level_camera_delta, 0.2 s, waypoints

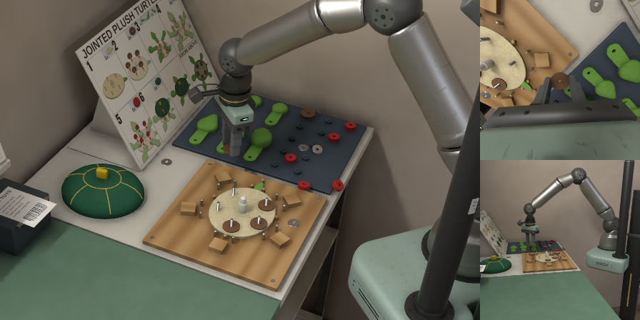R 47 1040 1411, 0 100 1, -40 0 92, 32. Base. Camera 1104, 4 61 79, 100 -6 0

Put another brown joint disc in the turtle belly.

R507495414500494500468 B500500499
